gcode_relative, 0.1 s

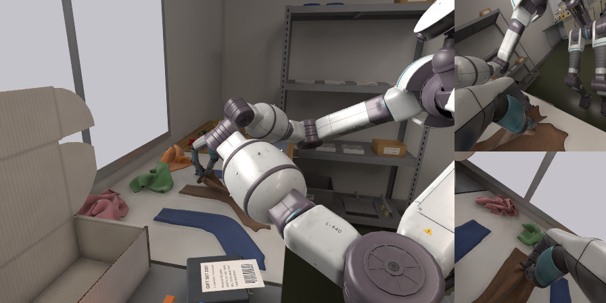R 833 -40 874, 1 1 -100, 100 0 1, 0, tips 22 51 151, 29 69 155, 6 65 152. L 604 104 874, -7 -12 -99, 49 86 -14, 0, tips 21 -48 154, 34 -62 155, 6 -61 154. Base. Camera 538 893 1273, 21 -93 -31, -97 -23 1

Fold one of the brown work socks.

T1 G91 G1 X2.7 Y3.9 Z-6.4
T2 G91 G1 X2.5 Y4.5 Z-6.3 A-0.6 B0.4 C-1.2 S0.0
